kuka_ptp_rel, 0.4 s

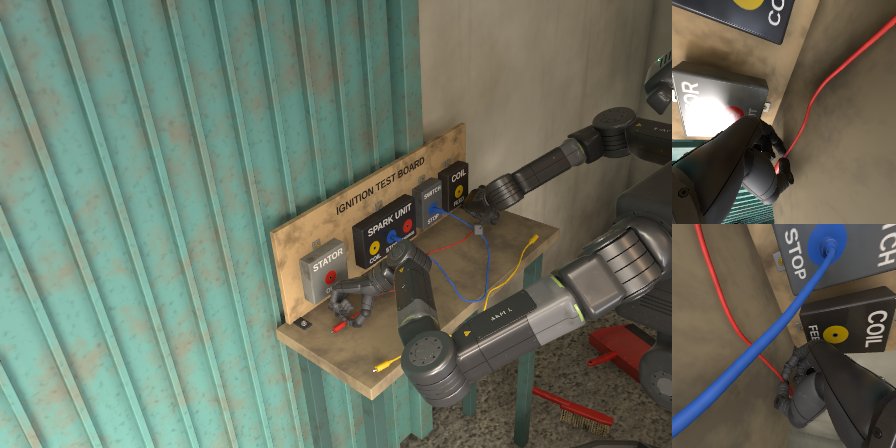R joints 90 18 -104 88 34 -88 64, 591 -122 0, 10 -55 -83, 99 9 6, 0, tips 18 37 106, 20 54 108, 6 44 72, -10 41 65, -21 39 58. L joints 50 57 -52 105 16 -84 36, 534 419 1, -1 56 -83, -99 -9 -5, 0, tips 17 -37 106, 19 -54 108, 6 -44 73, -10 -40 65, -21 -39 59. Torso joints 218. Base. Camera -371 1053 925, 70 -50 -52, -63 -77 -10

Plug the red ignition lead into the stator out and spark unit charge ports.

R: PTP_REL {A1 2.98, A2 1.56, A3 0.13, A4 4.01, A5 1.81, A6 0.23, A7 -0.83}
R: GRIP(0.2)
R: SET_thumb({thumb_x 0.0, thumb_y 0.3, thumb_z -0.1})
R: SET_index({index_x -0.2, index_y -0.5, index_z -0.1})
R: SET_middle({middle_x 0.0, middle_y 0.1, middle_z -2.7})
R: SET_ring({ring_x 0.1, ring_y -0.1, ring_z -3.1})
R: SET_little({little_x 0.8, little_y 0.5, little_z -1.4})
L: PTP_REL {A1 0.26, A2 2.39, A3 1.03, A4 3.14, A5 2.24, A6 0.66, A7 -1.24}
L: GRIP(0.5)
L: SET_thumb({thumb_x 0.4, thumb_y -2.9, thumb_z -1.3})
L: SET_index({index_x 0.9, index_y 2.6, index_z -1.3})
L: SET_middle({middle_x 0.1, middle_y -0.1, middle_z -2.6})
L: SET_ring({ring_x 0.0, ring_y 0.0, ring_z -2.5})
L: SET_little({little_x 0.9, little_y -1.0, little_z -3.1})
